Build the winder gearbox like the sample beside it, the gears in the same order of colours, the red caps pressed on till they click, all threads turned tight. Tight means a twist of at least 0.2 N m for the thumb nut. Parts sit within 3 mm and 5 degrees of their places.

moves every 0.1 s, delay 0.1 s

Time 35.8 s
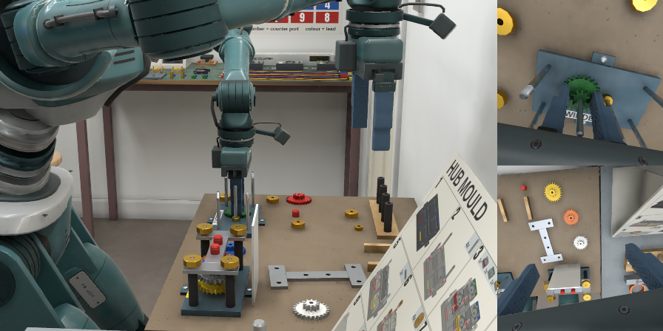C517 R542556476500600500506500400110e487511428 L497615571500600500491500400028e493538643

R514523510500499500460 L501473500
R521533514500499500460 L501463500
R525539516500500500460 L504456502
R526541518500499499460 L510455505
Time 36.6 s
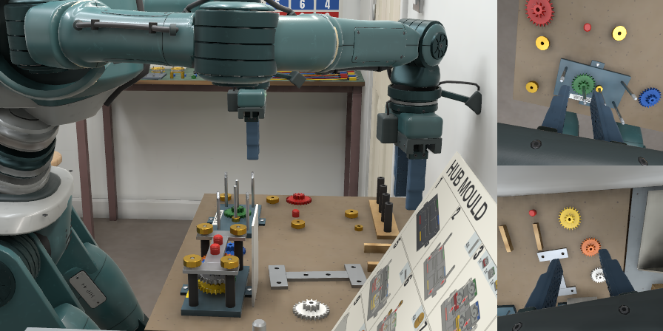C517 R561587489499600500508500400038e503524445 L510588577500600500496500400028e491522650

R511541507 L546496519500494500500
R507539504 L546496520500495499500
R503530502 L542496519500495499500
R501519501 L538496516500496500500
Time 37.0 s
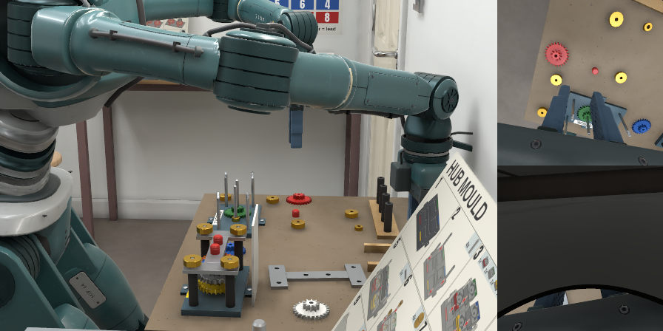C517 R565604492499600500509500400034e506532451 L530586585499600499504499400028e491522649

R500509500 L528497511501497500500
L517499507501498499500
L507500504
L502500501
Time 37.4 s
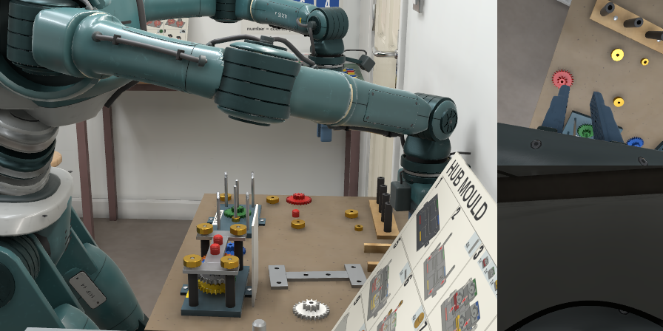C517 R565608492500600500509500400034e506533451 L541585590500600500509500400028e493522647

hold
hold
R500505500501504500500
R500510499501507500500
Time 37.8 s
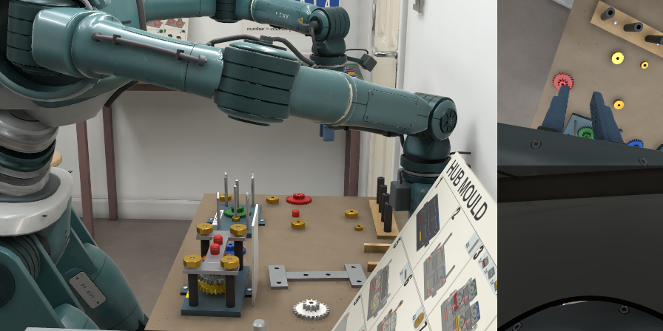C517 R565608492500600500506500400034e506533451 L541585590500600500509500400028e493522647

R500516499500510500500
R501520500500511500500e502506506
R501518500500507500500
R500512500
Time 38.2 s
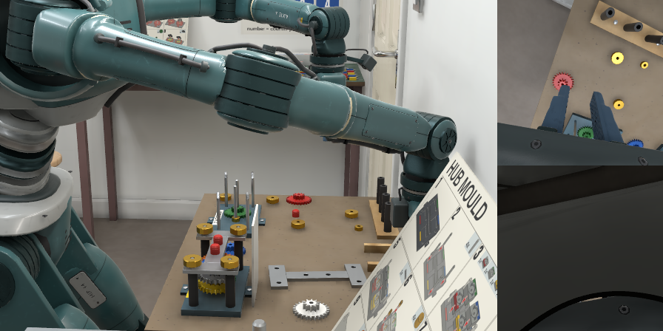C517 R566615492500600500493500400034e506535452 L541585590500600500508500400028e493522647

R499506500500501500500
hold
R500500500
R500500500500500500466
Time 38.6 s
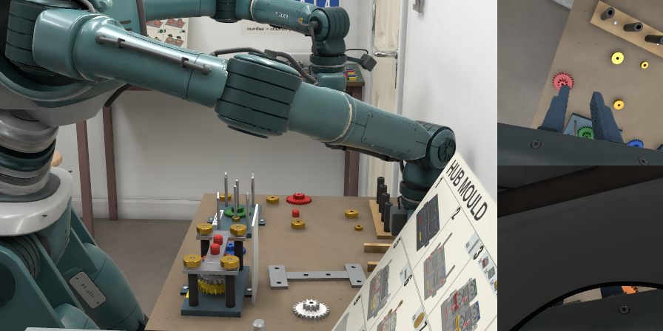C517 R565617492500600500492500400034e506537453 L541585590500600500508500400028e493522647

hold
hold
hold
hold
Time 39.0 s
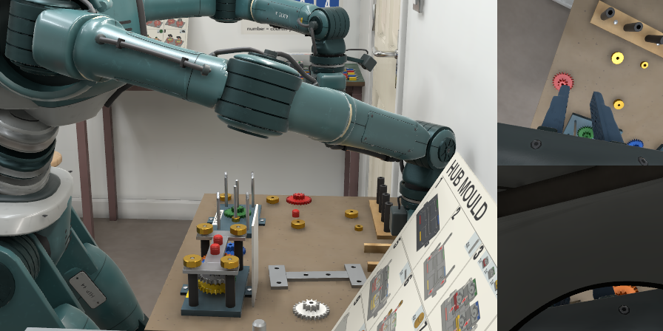C517 R565617492500600500492500400022e506537453 L541585590500600500508500400028e493522647

hold
R500493500
R498485503
R489479512500499500500
R479478522
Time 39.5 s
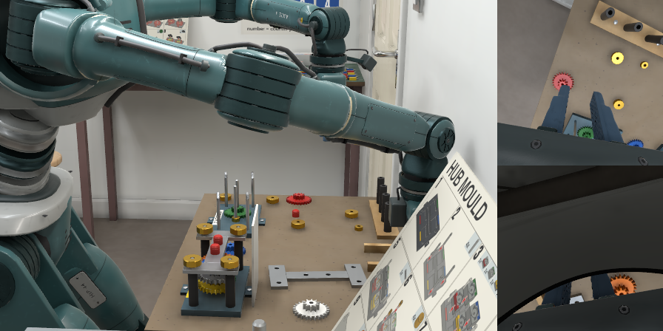C517 R563612494500600500492500400022e506534451 L541585590500600500508500400028e493522647

R471481530500499500500
R466487534500498501500
R464489536500498501500
R464490538500498501500
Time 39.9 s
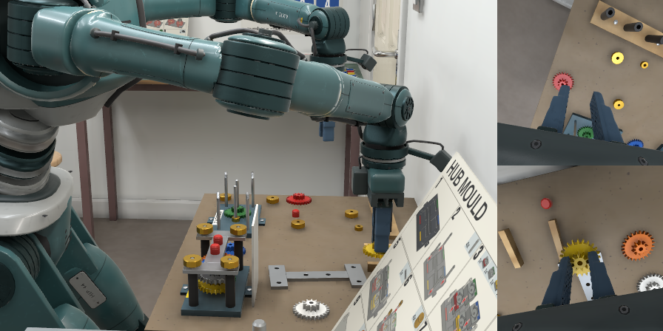C517 R551605507500600500494500400022e506531450 L541585590500600500509500400028e493522647

R464489538500498500500
R464489537500498500500
R465490537
R465490537500498501500
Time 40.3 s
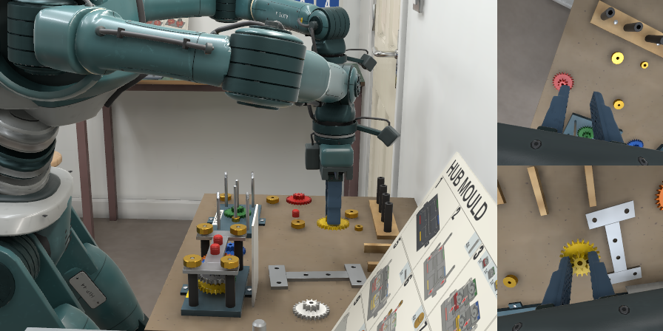C517 R535601523500600500497500400022e508529454 L541585590500600500509500400028e493522647

R464489538
R464489537500498500500e510493528
R464489537
R464490537501498501500
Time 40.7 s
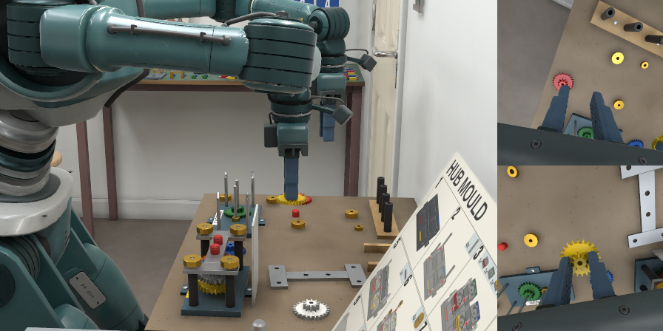C517 R517595542500600499500499400022e513527469 L541585590500600500508500400028e493522647

R465489537
R465490536500498500500
R467495535
R472502529500499500500
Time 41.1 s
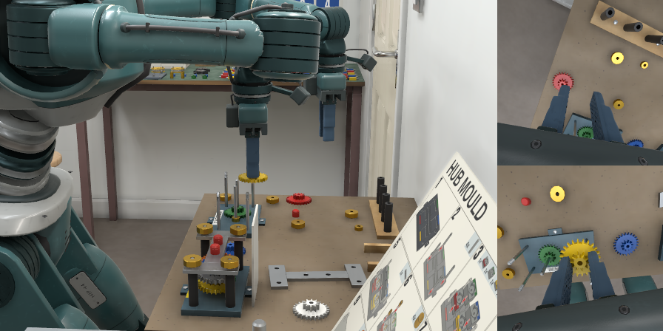C517 R503592556500600500503500400022e515526481 L541585590500600500508500400028e493522647

R483509518
R494512507
R499509501
hold
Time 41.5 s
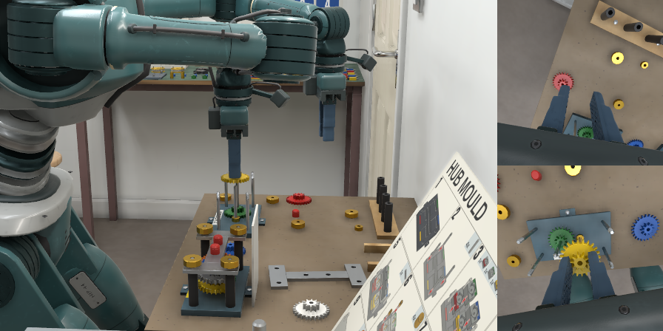C517 R497595563500600500503500400022e515528491 L541585590500600500508500400028e493522647

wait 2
R500501500
R501503500500499500500
R501505500
R500505501
